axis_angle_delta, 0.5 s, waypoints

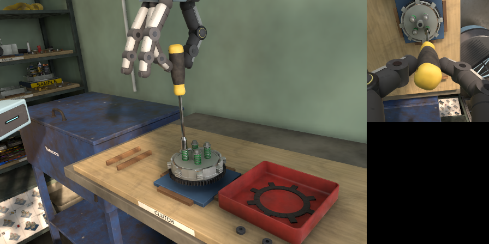R 673 -4 307, 0 0 -100, -76 -65 0, 25, tips 0 -26 175, 30 95 176, 0 23 177, -30 99 175. Camera 723 -590 371, -7 94 -32, 100 5 -7

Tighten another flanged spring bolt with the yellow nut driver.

position: 0.0 0.0 0.1; rotation: 0.00 0.00 -1.00 33.5; gripper: 1.3; thumb: 0.0 -0.1 0.0; index: 0.0 0.1 0.0; middle: 0.0 0.1 0.0; ring: 0.0 0.0 0.0
